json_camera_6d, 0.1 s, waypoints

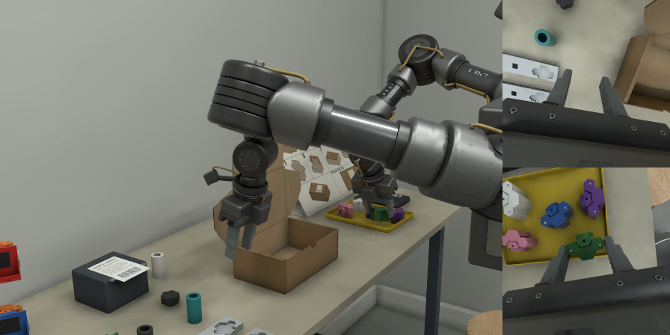R 355 119 1608, 28 77 58, 81 13 -57, 54. L -25 163 1185, -16 90 40, 59 -23 77, 44. Base. Camera 607, -3 -96 -27
{"right": {"position": [0.355, 0.119, 1.608], "rotation": [0.513, -0.628, 0.585, 0.811, 0.130, -0.571], "gripper": 0.054}, "left": {"position": [-0.025, 0.163, 1.185], "rotation": [-0.790, -0.362, 0.496, 0.592, -0.234, 0.772], "gripper": 0.044}, "base": [0.000, 0.000, 0.000]}

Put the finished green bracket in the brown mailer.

{"right": {"position": [0.261, 0.089, 1.518], "rotation": [-0.200, -0.647, 0.736, 0.978, -0.083, 0.192], "gripper": 0.044}, "left": {"position": [-0.025, 0.164, 1.184], "rotation": [-0.788, -0.363, 0.497, 0.593, -0.235, 0.770], "gripper": 0.044}, "base": [0.000, 0.000, 0.000]}
